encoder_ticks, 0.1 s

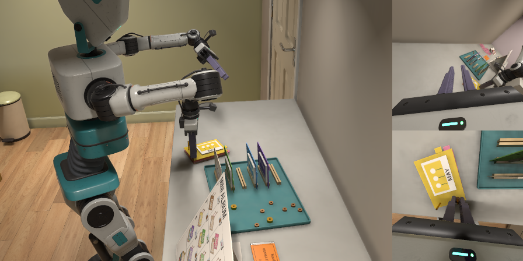R joints 103 32 -123 117 -92 62 -70, 371 -130 855, 0 0 -100, -46 -89 0, 14. L joints 81 34 -78 54 -41 67 -32, 636 94 1050, 12 -88 -46, -67 -41 61, 22. Torso joints 379. Base. Camera -197 -1456 1761, 35 80 -49, 90 -43 -6
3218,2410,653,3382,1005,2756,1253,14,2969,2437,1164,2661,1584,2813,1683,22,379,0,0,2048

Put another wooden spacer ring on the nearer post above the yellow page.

3214,2408,651,3379,1002,2754,1254,24,2969,2437,1164,2661,1584,2813,1683,22,379,0,0,2048
